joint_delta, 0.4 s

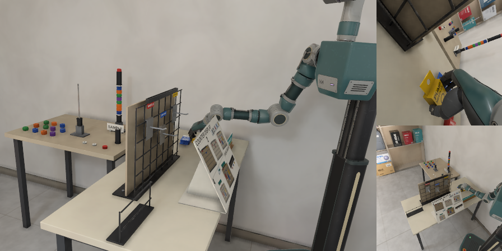R joints 13 17 5 75 -16 -62 17, 536 -423 66, -17 -33 -93, 90 -44 -1, 50, tips 16 14 124, 21 79 126, 4 79 126, -12 77 122, -28 75 109. Torso joints 842. Base. Camera 838 1109 623, -15 -95 -29, -99 13 7

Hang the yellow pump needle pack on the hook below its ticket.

R496518600526786514420485t500514498i500493499m500494499r500499500l500500500 B500500500
